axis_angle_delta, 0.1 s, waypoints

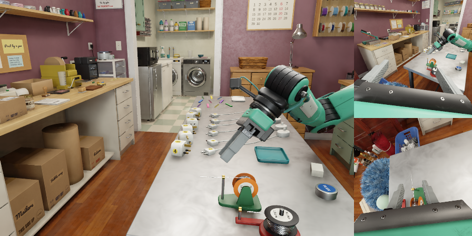R 707 14 115, 61 25 -75, 7 -96 -26, 42. L 544 470 286, 59 -80 -11, -80 -56 -23, 110. Camera 721 571 363, 17 -95 -28, -98 -17 -1

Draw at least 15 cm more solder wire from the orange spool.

right position: 0.7 0.5 -0.9; rotation: 0.42 -0.67 0.61 0.5; gripper: 3.7
left position: 0.0 0.0 0.0; rotation: 0.68 -0.73 0.08 0.1
